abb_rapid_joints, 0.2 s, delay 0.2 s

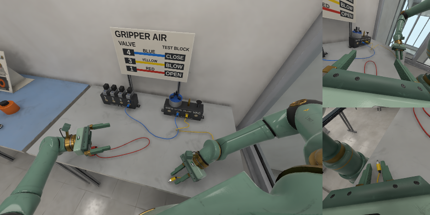R joints 53 60 -115 110 -48 15 -111, 231 -150 35, -2 77 -63, 100 3 1, 27. L joints 34 14 -21 49 144 -107 112, 472 83 149, -9 -99 -7, -100 9 0, 110. Torso joints 496. Base. Camera 100 -29 654, 64 -25 -72, -37 -93 0
T_ROB_R: MoveAbsJ [53.3,59.9,-114.9,109.6,-48.2,15.3,-110.7], vmax, fine, tool0;
T_ROB_R: g_MoveTo 26.5;
T_ROB_L: MoveAbsJ [33.8,14.3,-21.4,49.4,143.8,-107.0,111.5], vmax, fine, tool0;
T_ROB_L: g_MoveTo 110.0;
Set_torso [496.0];
Set_base [0.0,0.0,0.0];

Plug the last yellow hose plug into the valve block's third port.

T_ROB_R: MoveAbsJ [53.1,59.1,-114.9,108.9,-48.3,15.6,-110.8], vmax, fine, tool0;
